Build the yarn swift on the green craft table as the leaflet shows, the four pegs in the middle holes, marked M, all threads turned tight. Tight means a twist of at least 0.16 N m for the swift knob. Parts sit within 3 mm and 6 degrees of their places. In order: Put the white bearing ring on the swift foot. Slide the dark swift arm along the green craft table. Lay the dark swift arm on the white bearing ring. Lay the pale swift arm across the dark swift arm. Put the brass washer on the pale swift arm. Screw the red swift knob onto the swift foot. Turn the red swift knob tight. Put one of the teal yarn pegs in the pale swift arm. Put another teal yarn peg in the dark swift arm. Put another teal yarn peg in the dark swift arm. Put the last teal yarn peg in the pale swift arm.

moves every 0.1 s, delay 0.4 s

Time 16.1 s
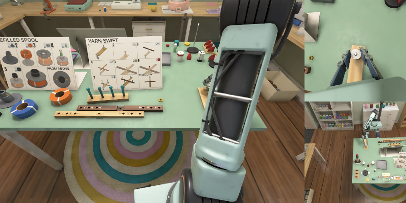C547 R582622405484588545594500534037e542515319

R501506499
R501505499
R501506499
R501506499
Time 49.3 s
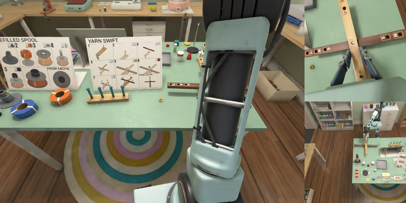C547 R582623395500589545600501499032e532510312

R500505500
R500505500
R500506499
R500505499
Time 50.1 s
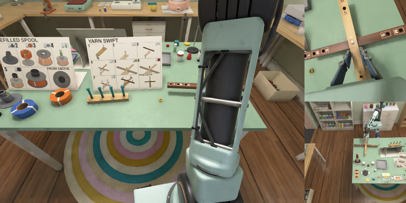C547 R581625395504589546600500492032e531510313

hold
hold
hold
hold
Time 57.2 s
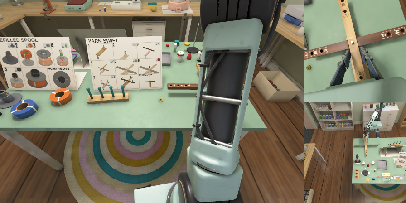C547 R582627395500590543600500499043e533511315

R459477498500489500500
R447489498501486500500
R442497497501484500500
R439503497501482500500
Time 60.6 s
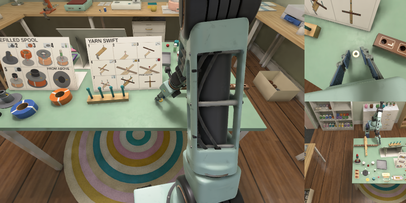C547 R515640392472588538581500559040e522510312

hold
hold
hold
R500500499
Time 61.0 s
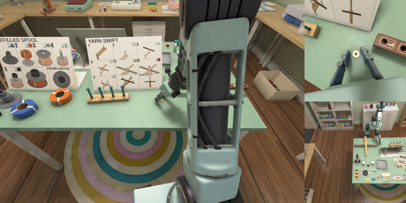C547 R515640392472588538581500559040e522510312

R500499499500500500473
hold
hold
hold
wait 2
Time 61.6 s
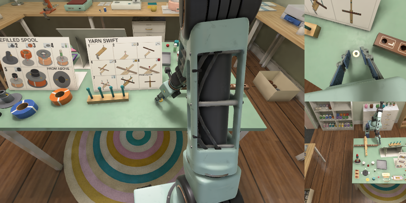C547 R515640392472588538581500559038e522510312

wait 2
R500494500
R500486500
R502474499
R506467498
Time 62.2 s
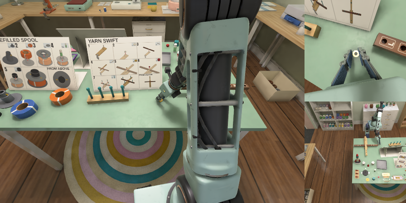C547 R515640392472588538581500559024e522510312

R517468492500502500500
R530476487499504500500
R543483484499506500500
R552488485500508500500
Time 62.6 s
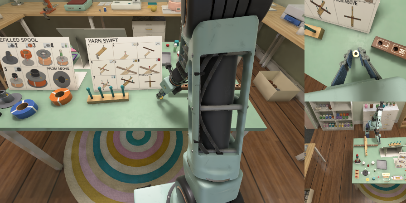C547 R515632392472588539581500559024e522508307

R556490490500509500500
R557489497500509500500
R555490505499508500500
R554490512499509499500
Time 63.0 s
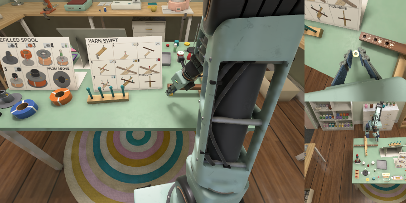C547 R530622386475588540585500553024e526503297

R552490521500509499500
R550489528500509499500
R546491534500509500500
R540494536501508500500
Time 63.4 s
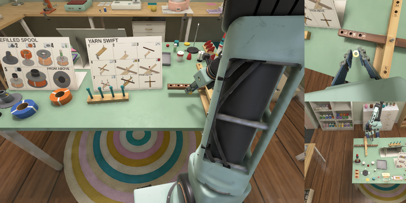C547 R554618385479588543591501542024e531502296

R529501530501506500500
R518507520501504499500
R508508510
R502506504
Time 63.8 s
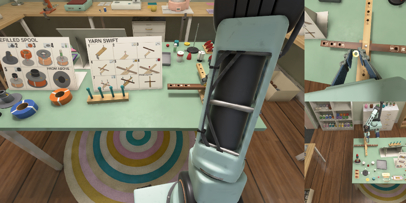C547 R575613397485588544596501529024e534507307

hold
R500502500
hold
hold
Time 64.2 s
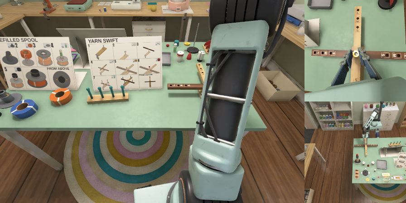C547 R582616405488588546597500525024e537513317

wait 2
R499501499
R499503498
R499504499
R500505500
R500506500
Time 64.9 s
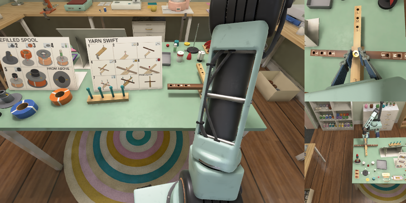C547 R582616405488588546597500525024e537513317

R500505500
R500505500
R500505500
R500505500
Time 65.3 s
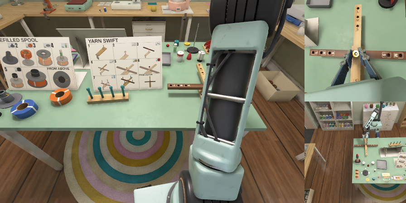C547 R582618405488588546597500525024e537514317

R500505500
R500506500
R500506500
R500506500
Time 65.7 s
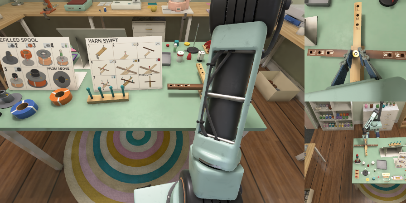C547 R582620405488588546597500525024e538514318

R500505500
R500506500
R500500500
hold
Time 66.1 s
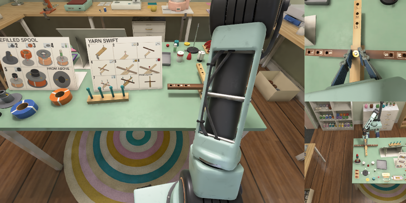C547 R582623405488588546597500525024e538515319

hold
hold
hold
hold
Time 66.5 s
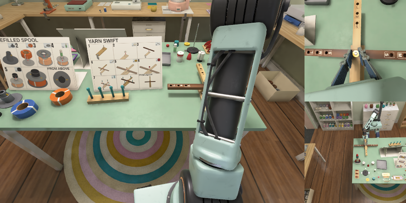C547 R582623405488588546597500525024e539515319

R500500500500500500517
hold
hold
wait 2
R500495500
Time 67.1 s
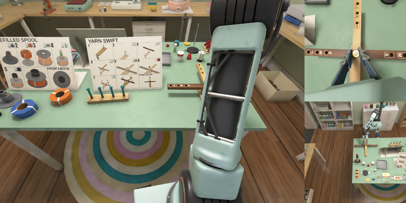C547 R582623404488588546597500525024e539515319

R499488499
R494479497
R486473494
R473471490501500500500
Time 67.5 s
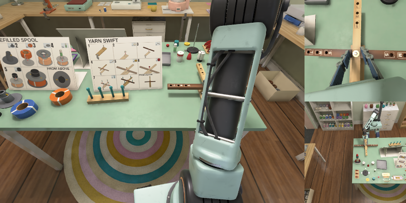C547 R582623404488588546597500525041e538515319

R463474487501501500500
R455479487
R450481489
R447483490500500501500
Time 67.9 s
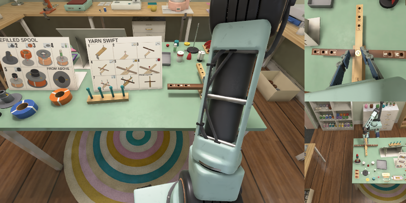C547 R579615403488588546597500525041e536511314

R447484491
R448485491500500500500
R448486491500500500500
R450486491
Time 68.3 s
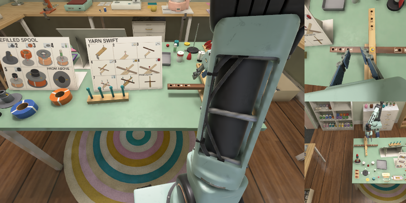C547 R561605398489587547597500524041e529503299

R455488491501500501500
R467491494
R479494496
R490497499
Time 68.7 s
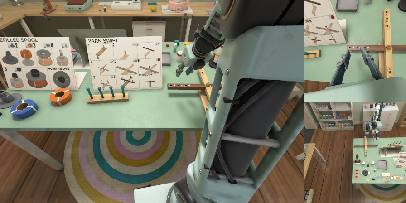C547 R538599394489587548597500524041e527499285

hold
hold
hold
B498499497
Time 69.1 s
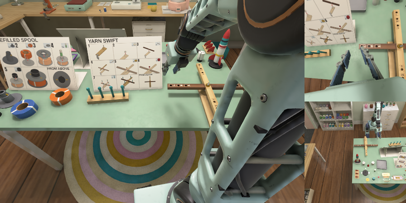C547 R523595392488586549597500523041e528498278

B492494488
R501500499 B483488475
B474482462
B466477451
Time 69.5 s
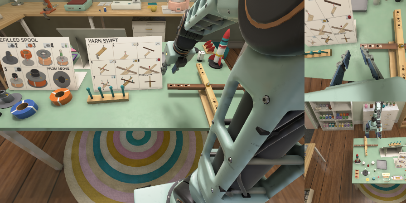C547 R522594392488586549597500524041e528498278

B460473442
B456471436
B453469432
B451468429
